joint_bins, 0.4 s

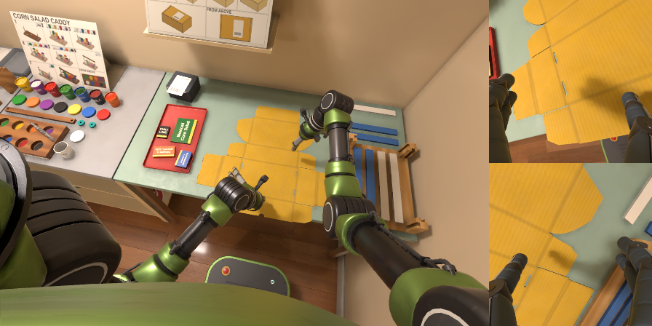R joints -7 27 70 26 -103 63, 645 -126 103, 25 -12 -96, 56 -79 25, 113, tips 0 -65 147, 12 65 148, -12 65 148. L joints -31 -20 118 13 -73 80, 415 69 93, 62 17 -77, -34 -82 -45, 126, tips 0 75 145, 12 -75 146, -12 -75 146. Torso joints 755. Base. Camera 96 13 891, 45 10 -89, 21 -98 0

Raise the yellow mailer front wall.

123 130 115 147 151 172 199 128 135 128 128 122 128 128 122 128 71 105 122 94 194 225 237 128 123 128 128 135 129 128 135 129 128 128 128 128
